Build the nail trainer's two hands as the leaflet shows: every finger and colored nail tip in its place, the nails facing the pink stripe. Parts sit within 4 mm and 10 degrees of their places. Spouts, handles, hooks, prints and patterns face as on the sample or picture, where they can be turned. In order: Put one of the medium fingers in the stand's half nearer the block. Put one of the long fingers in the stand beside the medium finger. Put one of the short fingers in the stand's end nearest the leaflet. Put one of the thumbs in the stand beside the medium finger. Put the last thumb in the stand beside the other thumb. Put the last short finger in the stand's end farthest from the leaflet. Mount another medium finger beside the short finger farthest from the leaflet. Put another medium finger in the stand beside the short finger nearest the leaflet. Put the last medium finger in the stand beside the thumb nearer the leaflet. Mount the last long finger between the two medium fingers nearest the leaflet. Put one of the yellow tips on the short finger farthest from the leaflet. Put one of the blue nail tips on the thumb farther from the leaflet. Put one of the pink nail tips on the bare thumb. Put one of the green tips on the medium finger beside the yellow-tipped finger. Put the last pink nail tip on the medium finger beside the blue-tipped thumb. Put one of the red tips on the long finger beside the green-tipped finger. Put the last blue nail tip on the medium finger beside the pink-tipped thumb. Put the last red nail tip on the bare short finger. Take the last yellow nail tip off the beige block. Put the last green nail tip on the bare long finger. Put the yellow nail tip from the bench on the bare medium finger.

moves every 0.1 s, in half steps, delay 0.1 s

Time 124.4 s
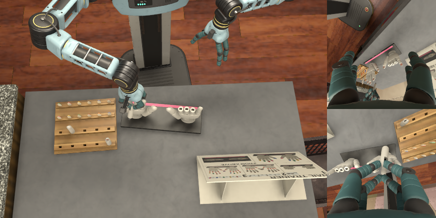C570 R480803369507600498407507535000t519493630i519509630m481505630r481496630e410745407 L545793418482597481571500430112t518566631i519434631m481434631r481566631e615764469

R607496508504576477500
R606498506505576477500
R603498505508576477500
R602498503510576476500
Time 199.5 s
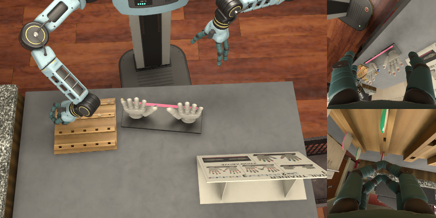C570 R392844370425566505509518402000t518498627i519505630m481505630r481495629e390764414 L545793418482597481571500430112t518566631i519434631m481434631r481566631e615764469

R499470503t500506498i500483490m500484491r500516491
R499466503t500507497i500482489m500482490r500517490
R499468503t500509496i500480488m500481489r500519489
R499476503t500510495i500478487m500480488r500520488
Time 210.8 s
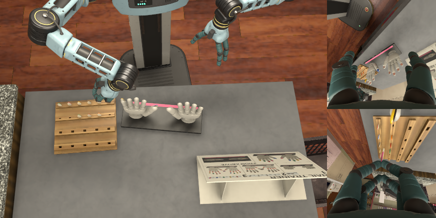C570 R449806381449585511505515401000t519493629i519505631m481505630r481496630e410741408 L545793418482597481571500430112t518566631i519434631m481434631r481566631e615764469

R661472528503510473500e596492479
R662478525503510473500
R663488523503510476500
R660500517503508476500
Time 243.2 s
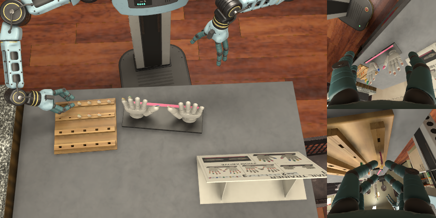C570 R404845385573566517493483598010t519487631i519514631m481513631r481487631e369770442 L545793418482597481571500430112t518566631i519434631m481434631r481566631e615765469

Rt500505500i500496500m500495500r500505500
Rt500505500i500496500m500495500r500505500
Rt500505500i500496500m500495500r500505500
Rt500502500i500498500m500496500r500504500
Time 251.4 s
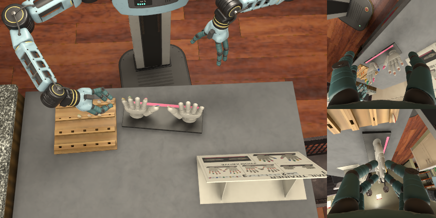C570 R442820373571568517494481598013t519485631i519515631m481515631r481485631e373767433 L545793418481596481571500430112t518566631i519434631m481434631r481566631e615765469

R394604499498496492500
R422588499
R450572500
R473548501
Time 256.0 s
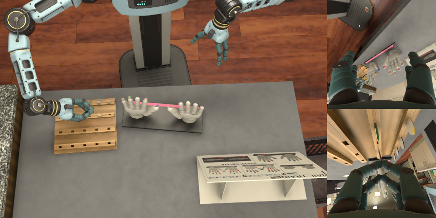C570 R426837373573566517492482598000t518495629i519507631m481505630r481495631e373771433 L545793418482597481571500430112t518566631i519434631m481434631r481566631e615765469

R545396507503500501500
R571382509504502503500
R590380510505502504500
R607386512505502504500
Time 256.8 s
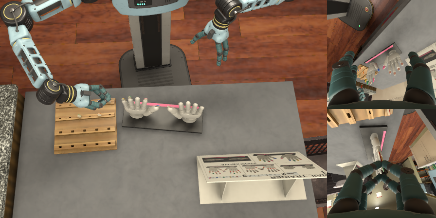C570 R453804375571568519495478598000t518495629i519506631m481505630r481495631e375763430 L545793418482597481571500430112t518566631i519434631m481434631r481566631e615765469

R635440517504502503500
R622464515504502503500t500524484i499461467
R599490514503502501500
R567514509
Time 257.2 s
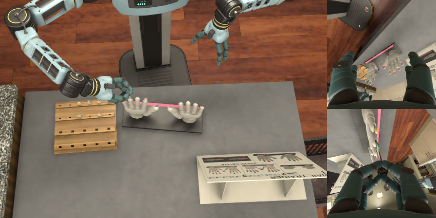C570 R474796377570569520496476597000t518495629i519506630m481505630r481495631e383759421 L545793418482597481571500430112t518566631i519434631m481434631r481566631e615765469

R535528506
R514530504
R504524503
hold
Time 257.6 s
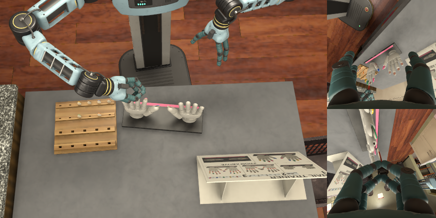C570 R480799377570569520497475597000t519495629i519506630m481505630r481495631e385760419 L545793418482597481571500430112t518566631i519434631m481434631r481566631e615764469

R499506503
hold
hold
hold
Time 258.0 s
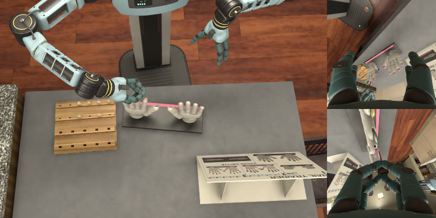C570 R480801377570568520497475597000t519495629i519506630m481505630r481495631e385761419 L545793418482597481571500430112t518566631i519434631m481434631r481566631e615764469

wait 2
R501502497
R501504493
R499506494
R498506496
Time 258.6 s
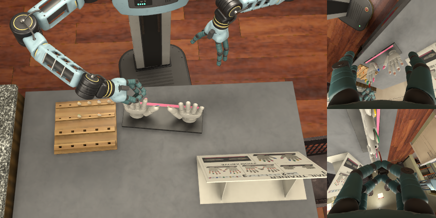C570 R480801376570568520497475597000t519495629i519506630m481505630r481495631e385761418 L545793418482597481571500430112t518566631i519434631m481434631r481566631e615764469

R498506501
R498508501i499461466
R499508503
R498510501
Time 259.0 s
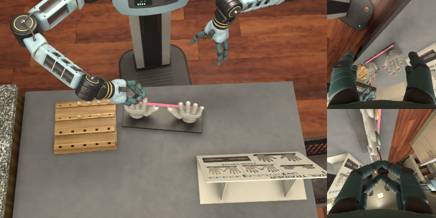C570 R480803376570568520497475597000t519495630i519506630m481505630r481495631e385761418 L545793418482597481571500430112t518566631i519434631m481434631r481566631e615764469

R499512503
R499514503
R501516502t500524485i499461466
R501518502i499461466e506500494
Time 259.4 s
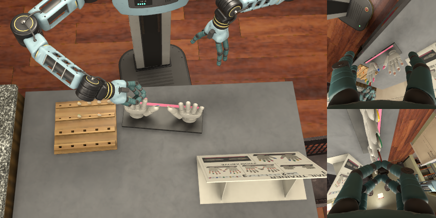C570 R480804376570568519497475597000t518495629i519507630m481505630r481495631e386762418 L545793418482596481571500430112t518566631i519434631m481434631r481566631e615764469

R501516502t501524485i499461466
R500514500i499461466
Ri499461466
Ri499461466
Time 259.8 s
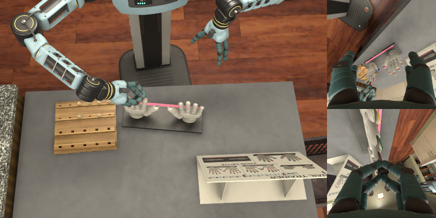C570 R480805376570569519497475597000t519495629i519507630m481505630r481495631e386762418 L545793418482596481571500430112t518566631i519434631m481434631r481566631e615764469

Ri499461466
Ri499461466
Ri499461466
Ri499461466
Ri498461466
Ri498461466
Ri498461465
R501512502i498461466
Ri498461466
Ri498460466
Rt501523486i498460465
Ri498460465
Ri498460465
Ri498460465
Ri498460465
Ri498460465
Ri498460465
Ri498460465
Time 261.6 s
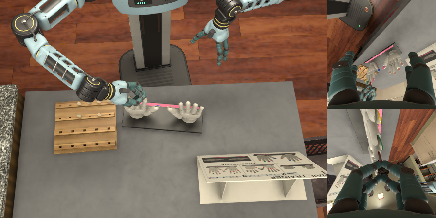C570 R480805376570569519497476597000t519495629i519507631m481505630r481495631e386762418 L545793418481596481571500430112t518566631i519434631m481434631r481566631e615764469

Rt500518490i498467476m500469478r500531478
R499508503t500506497i499487494m500488494r500512494
R499502503t500499500i500501500m500501500r500499500
Rt500496500i500503500m500503500r500497500
R501496502t501495500i500503499m500504499r500496499
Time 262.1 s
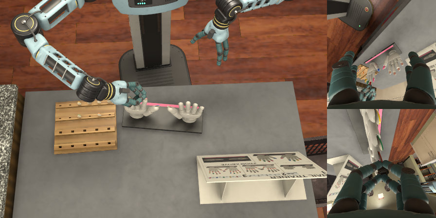C570 R480805376570569520497475597000t518495629i519510631m481507631r481493631e386762418 L545793418481597481571500430112t518566631i519434631m481434631r481566631e615764469

R499480503m500503499
R497460504r500498500
R488448507t500498501m500503500r500497500
R472452511t500498502i500500501
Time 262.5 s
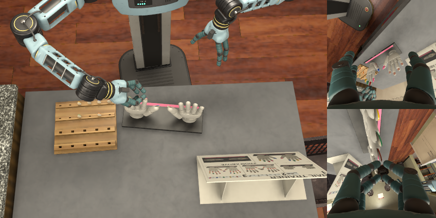C570 R480801376570569519497475597005t519491629i519512630m481510630r481490630e385760418 L545793418482597481571500430112t518566631i519434631m481434631r481566631e615764469

R443480517498498501500t500498502i500501501m500502501
R419514524496496502500t500496501i500503501m500504501r500496501
R399552528495496503500t500496500i500503500
R388580529494496501500t500497500
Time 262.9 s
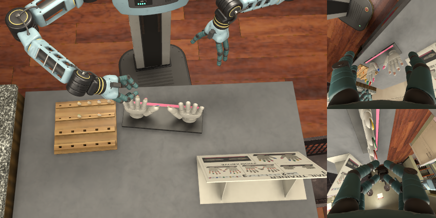C570 R469801379569569519496477597011t519487631i519514631m481513631r481487631e379761425 L545793418481596481571500430112t518566631i519434631m481434631r481566631e615764469

R385600531495494503500r500498500
R388612532495494503500
R394618531495494503500
R402618529495494503500
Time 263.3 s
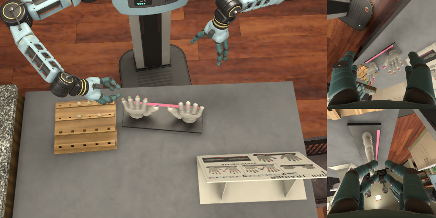C570 R451818384569570519494480598013t519485631i519515631m481515631r481485631e371766437 L545793418481597481571500430112t518566631i519434631m481434631r481566631e615764469

R414610526495496503500
R427598522495496503500
R448580517
R465560510
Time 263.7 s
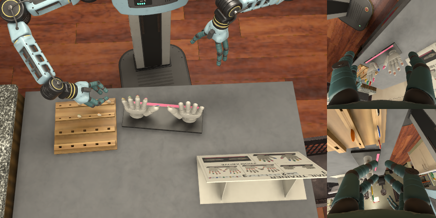C570 R438834388568571518492483598013t519485631i519515631m481515631r481485631e369769442 L545793418482597481571500430112t518566631i519434631m481434631r481566631e615764469

R481540506
R490524503
hold
R499504503
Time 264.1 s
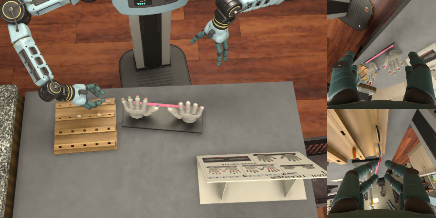C570 R436840388567572518491483598013t519485631i519515631m481515631r481485631e369769442 L545793418482597481571500430112t518566631i519434631m481434631r481566631e615764469

hold
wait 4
R501510502501502502500
R501522502
R501530502
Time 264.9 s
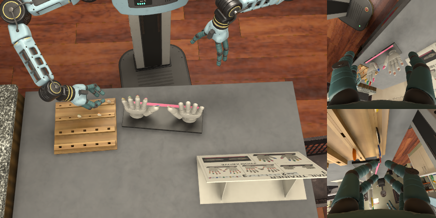C570 R436841388567572518492482598013t519485631i519515631m481515631r481485631e369770441 L545793418482597481571500430112t518566631i519434631m481434631r481566631e615764469

R501528502
R501518502
hold
hold
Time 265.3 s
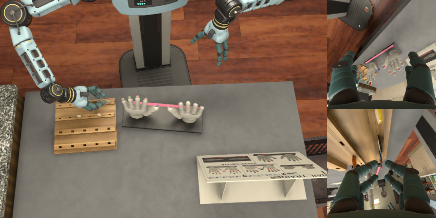C570 R436845388567572518492482598013t519485631i519515631m481515631r481485631e370771440 L545793418482597481571500430112t518566631i519434631m481434631r481566631e615764469

Rt500504500i500495500m500495500r500505500
hold
Rt500505500m500495500r500505500
Rt500505500i500495500m500495500r500505500
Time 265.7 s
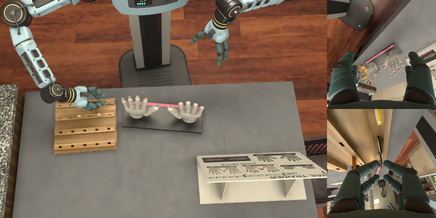C570 R436845388567572518492482598005t519489631i519511631m481511631r481489631e370771440 L545793418482597481571500430112t518566631i519434631m481434631r481566631e615764469

Rt500505500i500495500m500495500r500505500
Rt500505500i500495500m500495500r500505500
Rt500504498i500493497m500493497r500507497
Rt500514492i500477486m500478486r500522487
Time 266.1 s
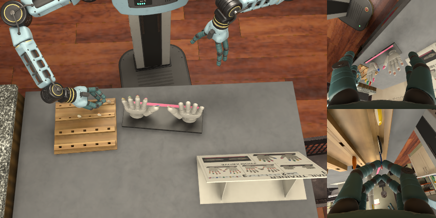C570 R436845388567572518493482598000t519493631i519508632m481507631r481493631e370771440 L545793418482597481571500430112t518566631i519434631m481434631r481566631e615764469

Rt500523484i500464472m500465473r500534473
Rt500526482i500462468m500463468r500537469
Ri500462469
R501494502
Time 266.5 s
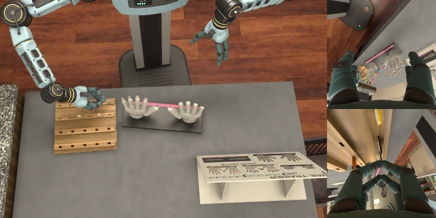C570 R436845388567572518493482598000t519495629i519506630m481504630r481495630e370771440 L545793418482597481571500430112t518566631i519434631m481434631r481566631e615764469

R501488502m500464469
R501476502
R499468503
R499464503
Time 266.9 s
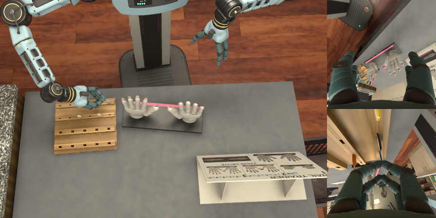C570 R436842388567572518493482598000t519495629i519506630m481504630r481495630e369770441 L545793418482597481571500430112t518566631i519434631m481434631r481566631e615764469

R501468502
R501478502
hold
hold
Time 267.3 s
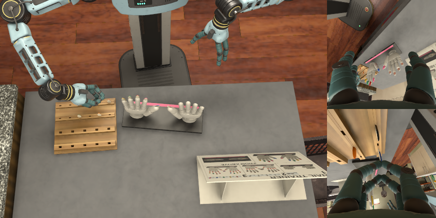C570 R436838388567572518493482598000t519495629i519506630m481504630r481495630e369769442 L545793418482597481571500430112t518566631i519434631m481434631r481566631e615764469

hold
hold
hold
R501498502
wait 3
R504478503
R512454500
R530420497499502498500
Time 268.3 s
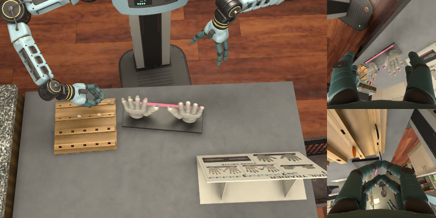C570 R436837388567572518493482598000t519495629i519506630m481504630r481495630e368769443 L545793418482597481571500430112t518566631i519434631m481434631r481566631e615764469

R553396494500502496500
R578382492502502495500
R596380488501502493500
R610384485501504493500
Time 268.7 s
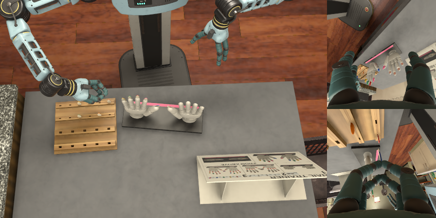C570 R445821387568571517493482598000t519495629i519506630m481504630r481495630e369767441 L545793418482597481571500430112t518566631i519434631m481434631r481566631e615764469

R618390483500504491500
R626396484501504490500
R628402484501504490500
R633410484501504490500e560454422 Le502500499
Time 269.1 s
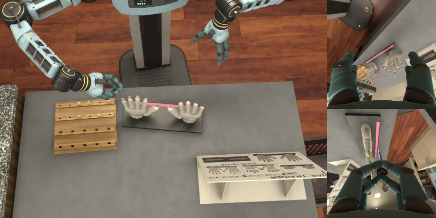C570 R464803383571568516495482598000t519495629i519506630m481504630r481495630e375765430 L545793418482597481571500430112t518566631i519434631m481434631r481566631e615764469

R636416482500504491500e570446420
R640424480500504491500
R644432480500504491500
R649444480500504491500
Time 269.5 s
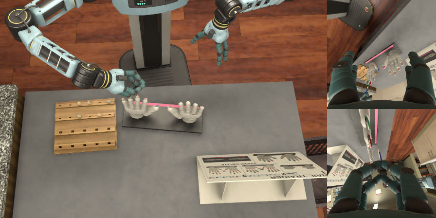C570 R486790380574565515496482598000t519495629i519506630m481504630r481495630e387757418 L545793418482597481571500430112t518566631i519434631m481434631r481566631e615765469

R649460480500504491500
R634490482500504491500
R612516484
R579546491t500524484i500462468
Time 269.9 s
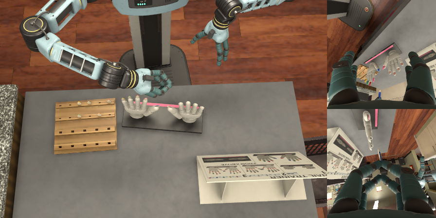C570 R509784376577562515496482598000t519495629i519506630m481504630r481495630e403754407 L545793418482597481571500430112t518566631i519434631m481434631r481566631e615765469

R549564494
R526576497
R512576498499502498500
R507570501
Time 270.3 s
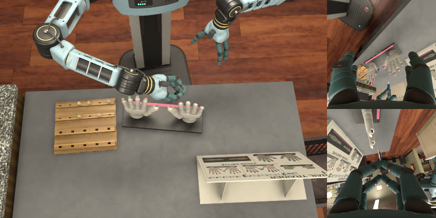C570 R518794375578561514496482598000t519495629i519506630m481504630r481495630e408759404 L545793418482597481571500430112t518566631i519434631m481434631r481566631e615765469

R505560502
R505544502
R503528501
hold
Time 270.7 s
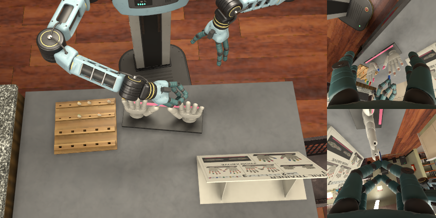C570 R519803375578561514497482598000t519495629i519506630m481504630r481495630e409763404 L545793418481597481571500430112t518566631i519434631m481434631r481566631e615765469

hold
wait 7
R496500502
hold
hold
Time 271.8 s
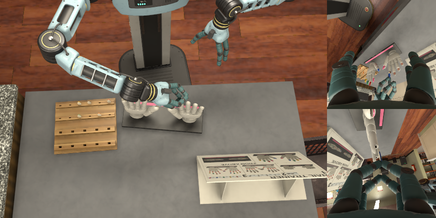C570 R519805374578561514497482598000t519495629i519506630m481504630r481495630e409763404 L545793418481596481571500430112t518566631i519434631m481434631r481566631e615765469

hold
R499502498
R500504496500498500500
R500506496
R501506497
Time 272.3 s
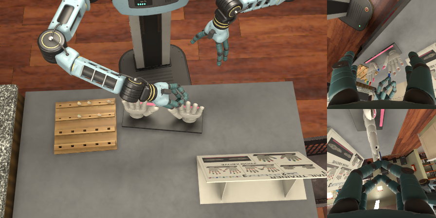C570 R519805374578561514497482598000t519495629i519506630m481504630r481495630e410764403 L545793418481597481571500430112t518566631i519434631m481434631r481566631e615765469

R500506500
R499508503
R499508503
R499510503
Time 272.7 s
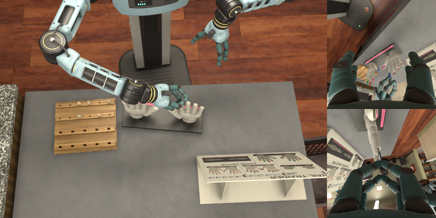C570 R519806373578561514496482598000t519495629i519506630m481504630r481495630e410765403 L545793418481596481571500430112t518566631i519434631m481434631r481566631e615765469

R500512500
R500514500500502500500
R503518501
R503520501
